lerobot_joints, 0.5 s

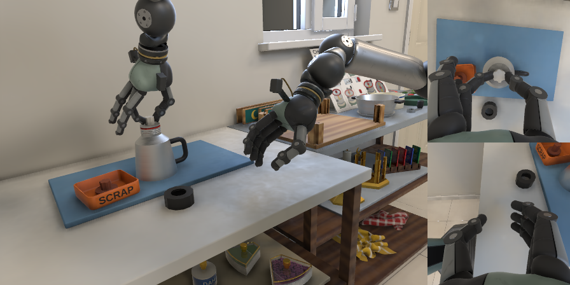R joints 39 31 -53 119 -63 -19 149, 411 85 81, 6 76 -65, 100 -6 2, 44, tips 0 -32 145, 23 30 147, 0 30 147, -23 30 147. L joints 116 34 -125 97 -55 -4 -121, 669 203 155, 43 -2 -90, -6 -100 -1, 15, tips 0 18 143, 23 -78 145, 0 -14 145, -23 -78 145. Torso joints 674. Base. Camera 26 503 293, 76 -57 -29, -62 -78 -8
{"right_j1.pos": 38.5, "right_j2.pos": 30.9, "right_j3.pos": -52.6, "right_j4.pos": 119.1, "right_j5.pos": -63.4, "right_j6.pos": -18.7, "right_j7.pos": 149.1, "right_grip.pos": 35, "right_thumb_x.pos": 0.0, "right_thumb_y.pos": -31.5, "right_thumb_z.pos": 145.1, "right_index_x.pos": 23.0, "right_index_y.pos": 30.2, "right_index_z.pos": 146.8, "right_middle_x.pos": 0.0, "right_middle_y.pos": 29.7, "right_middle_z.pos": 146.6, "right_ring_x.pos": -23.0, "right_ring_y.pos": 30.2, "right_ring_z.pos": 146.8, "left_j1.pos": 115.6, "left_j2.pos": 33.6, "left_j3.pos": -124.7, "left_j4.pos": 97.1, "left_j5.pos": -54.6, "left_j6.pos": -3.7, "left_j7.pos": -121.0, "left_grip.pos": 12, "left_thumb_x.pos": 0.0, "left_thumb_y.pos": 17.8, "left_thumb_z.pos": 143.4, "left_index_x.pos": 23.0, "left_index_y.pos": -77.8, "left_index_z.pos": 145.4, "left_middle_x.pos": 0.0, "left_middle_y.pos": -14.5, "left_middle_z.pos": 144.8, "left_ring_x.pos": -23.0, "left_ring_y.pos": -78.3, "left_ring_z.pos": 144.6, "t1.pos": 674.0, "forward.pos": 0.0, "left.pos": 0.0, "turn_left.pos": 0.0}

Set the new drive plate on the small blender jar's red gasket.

{"right_j1.pos": 38.5, "right_j2.pos": 30.9, "right_j3.pos": -52.6, "right_j4.pos": 118.9, "right_j5.pos": -63.4, "right_j6.pos": -18.7, "right_j7.pos": 149.1, "right_grip.pos": 35, "right_thumb_x.pos": 0.0, "right_thumb_y.pos": -30.8, "right_thumb_z.pos": 145.0, "right_index_x.pos": 23.0, "right_index_y.pos": 30.3, "right_index_z.pos": 146.8, "right_middle_x.pos": 0.0, "right_middle_y.pos": 29.5, "right_middle_z.pos": 146.6, "right_ring_x.pos": -23.0, "right_ring_y.pos": 30.3, "right_ring_z.pos": 146.8, "left_j1.pos": 115.4, "left_j2.pos": 33.5, "left_j3.pos": -124.7, "left_j4.pos": 96.9, "left_j5.pos": -54.4, "left_j6.pos": -3.8, "left_j7.pos": -121.1, "left_grip.pos": 66, "left_thumb_x.pos": 0.0, "left_thumb_y.pos": 66.5, "left_thumb_z.pos": 148.8, "left_index_x.pos": 23.0, "left_index_y.pos": -74.5, "left_index_z.pos": 146.4, "left_middle_x.pos": 0.0, "left_middle_y.pos": -56.7, "left_middle_z.pos": 151.3, "left_ring_x.pos": -23.0, "left_ring_y.pos": -75.2, "left_ring_z.pos": 145.8, "t1.pos": 674.0, "forward.pos": 0.0, "left.pos": 0.1, "turn_left.pos": 0.0}
